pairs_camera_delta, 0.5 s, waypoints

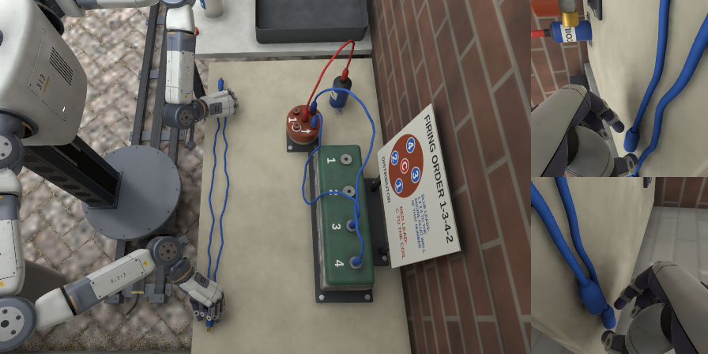R -147 362 947, -4 94 33, 100 7 -7, 16, tips 15 25 124, 16 69 125, 6 43 74, -10 41 66, -21 39 59. L -126 -247 1182, 5 -49 87, -100 -3 4, 17, tips 15 -24 124, 15 -69 125, 7 -43 74, -10 -40 66, -21 -39 60. Base. Camera 1031, -3 -36 -93

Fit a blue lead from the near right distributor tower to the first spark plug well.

R: position x=+1 y=+4 z=+11 rotation rx=-0.4 ry=+0.1 rz=-0.9 grip=+1 thumb thumb_x=+0 thumb_y=+1 thumb_z=+0 index index_x=-1 index_y=+1 index_z=+0 middle middle_x=+0 middle_y=+0 middle_z=+0 ring ring_x=+0 ring_y=+0 ring_z=+0 little little_x=+0 little_y=+0 little_z=-1 | L: position x=+0 y=+4 z=+10 rotation rx=-0.8 ry=+0.3 rz=+0.0 thumb thumb_x=-1 thumb_y=-1 thumb_z=+0 index index_x=-1 index_y=+1 index_z=+0 middle middle_x=+0 middle_y=+1 middle_z=-1 ring ring_x=+0 ring_y=+0 ring_z=-2 little little_x=+0 little_y=+0 little_z=+0 | base forward=+0 left=+1 turn_left=+0.0
